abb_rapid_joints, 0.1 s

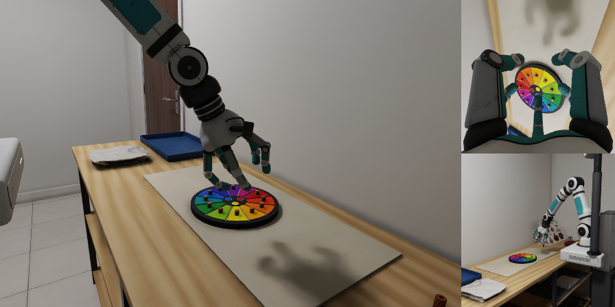R joints 17 13 124 3 14 -148, 583 -152 173, 47 -13 -87, -52 76 -39, 82, tips 0 -49 147, 46 -15 146, 28 40 146, -29 39 146, -47 -15 146. Torso joints 680. Base. Camera 244 -625 386, 52 81 -28, 85 -53 3
MoveAbsJ [16.6,12.9,124.1,3.2,13.8,-148.0], vmax, fine, tool0;
g_MoveTo 81.6;
Set_thumb [0.0,-49.1,146.6];
Set_index [46.3,-14.9,146.5];
Set_middle [28.2,39.5,146.2];
Set_ring [-28.6,39.5,146.4];
Set_little [-46.6,-15.1,146.1];
Set_torso [680.1];
Set_base [0.0,0.0,0.0];

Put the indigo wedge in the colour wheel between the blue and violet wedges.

MoveAbsJ [21.4,11.9,124.0,0.4,14.4,-150.0], vmax, fine, tool0;
g_MoveTo 82.1;
Set_thumb [0.0,-49.4,146.6];
Set_index [47.0,-14.9,146.5];
Set_middle [28.3,40.1,146.2];
Set_ring [-28.7,39.8,146.4];
Set_little [-46.2,-14.9,146.1];
Set_base [-0.1,-0.1,0.0];
